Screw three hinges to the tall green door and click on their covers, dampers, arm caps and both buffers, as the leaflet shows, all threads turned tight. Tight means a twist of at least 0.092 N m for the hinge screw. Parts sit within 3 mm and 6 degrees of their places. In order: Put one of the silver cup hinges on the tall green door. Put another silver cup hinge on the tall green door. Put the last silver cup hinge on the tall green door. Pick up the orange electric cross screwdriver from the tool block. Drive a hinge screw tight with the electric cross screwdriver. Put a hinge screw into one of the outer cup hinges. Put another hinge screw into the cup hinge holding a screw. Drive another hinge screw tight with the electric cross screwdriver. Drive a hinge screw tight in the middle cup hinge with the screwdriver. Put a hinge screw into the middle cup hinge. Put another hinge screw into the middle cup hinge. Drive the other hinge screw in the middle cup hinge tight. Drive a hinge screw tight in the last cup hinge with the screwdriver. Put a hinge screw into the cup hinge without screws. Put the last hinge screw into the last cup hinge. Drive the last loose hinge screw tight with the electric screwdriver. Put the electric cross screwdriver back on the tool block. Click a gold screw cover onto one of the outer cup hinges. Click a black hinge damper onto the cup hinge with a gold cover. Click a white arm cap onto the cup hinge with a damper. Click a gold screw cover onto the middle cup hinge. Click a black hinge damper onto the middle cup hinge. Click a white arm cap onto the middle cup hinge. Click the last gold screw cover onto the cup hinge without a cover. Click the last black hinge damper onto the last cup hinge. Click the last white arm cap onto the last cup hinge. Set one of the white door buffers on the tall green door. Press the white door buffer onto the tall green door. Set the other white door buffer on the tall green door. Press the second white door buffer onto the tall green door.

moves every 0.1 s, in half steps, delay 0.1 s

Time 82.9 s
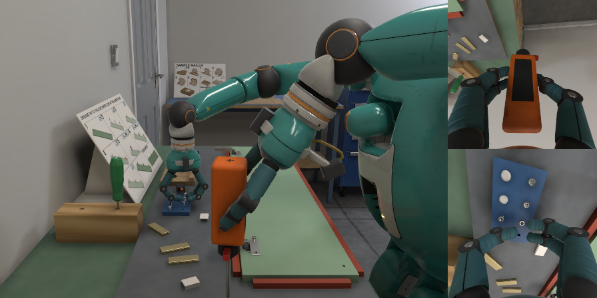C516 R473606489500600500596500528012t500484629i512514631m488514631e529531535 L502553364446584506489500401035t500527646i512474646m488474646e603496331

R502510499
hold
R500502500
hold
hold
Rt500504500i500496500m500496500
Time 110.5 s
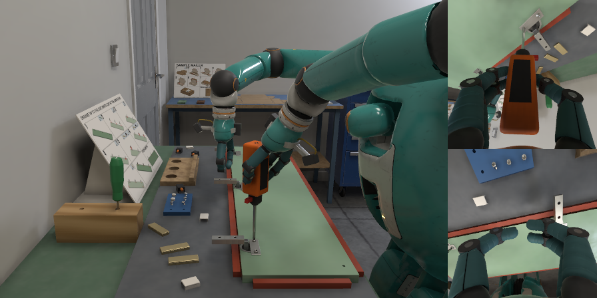C516 R499587500500600500516500599012t500485629i512514630m488515630e537519563 L517568438461584538431500428035t500525645i512473646m488473646e562499347

hold
L502514499
Lt500471488i500529489
hold
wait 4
R488492502500510500500 L502508499
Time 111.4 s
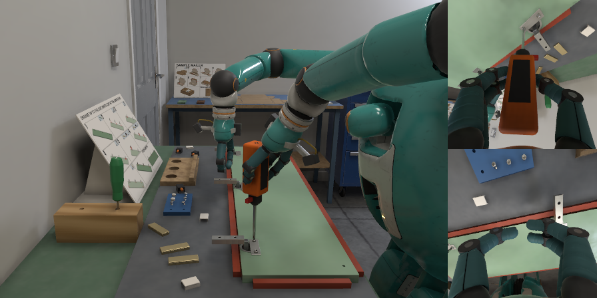C516 R499587500500600500516500599012t500485629i512514630m488515630e537519563 L517568438461584538432501427035t500525644i512472646m488473646e562499347

R476486505500526500500 L502502499
R455496506500550500500 L502500499499498498500
R436512511500572500500 L502498499500490500500
R426526512500584500500 L502488499500492500500e500488506
R424536513500586500500 L502476499500496500500e506482504
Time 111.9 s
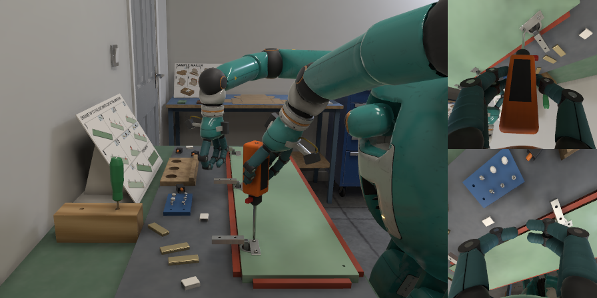C516 R490586501500600500549500587012t500485629i512514630m488515630e535519560 L517568438460584535435501424035t500525645i512473646m488473646e561499348

R429548511501580502500 L501454502i500527490e513476500
R440560509501570502500 L501444502e515472499
R462556507501544502500 L500444500e515472501
R486544503500518500500 L500452500e515478499
R496522500 L500470500
